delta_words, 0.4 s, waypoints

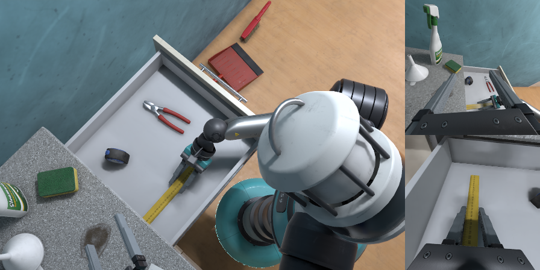R -73 1113 139, -49 65 -58, -76 1 66, 30. L -185 722 -8, -46 45 77, 68 -38 63, 80. Camera 1127, 0 97 26, 100 0 0

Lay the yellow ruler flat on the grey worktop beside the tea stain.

R right 2 up 7 away 2 close 30 L left 1 up 7 near 3
